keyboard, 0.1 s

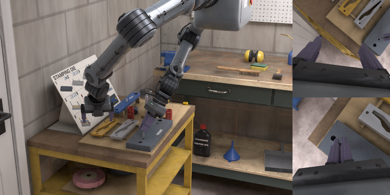R -16 782 1775, -52 82 -23, -42 0 91, 7. L -197 690 1667, -9 82 57, 99 0 15, 94. Base. Camera 1710, 0 34 94, 100 1 0

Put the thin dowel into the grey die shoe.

R> a1 f3 x6
